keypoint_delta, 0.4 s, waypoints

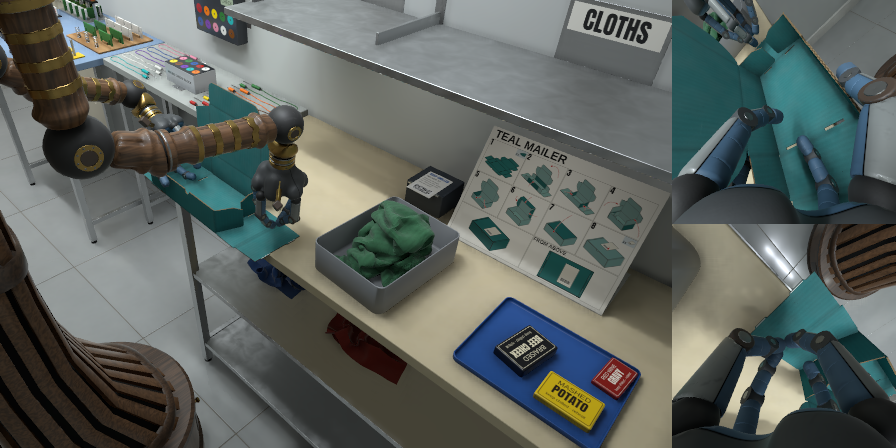R -116 813 1059, -10 99 10, -72 -14 68, 51, tips 0 -10 172, 15 0 179, 0 60 183, -15 0 179. L -370 810 1290, 67 51 -53, -61 -1 -79, 162, tips 0 103 179, 15 0 179, -1 -79 180, -46 -4 178. Base. Camera 1733, 2 61 79, 100 -4 0

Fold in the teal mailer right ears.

R501499500499500500499500500t500500500i500500500m500501500r500500500 L501506501497498494505497506t500513496i500500499m500506500r482513503 B500500500
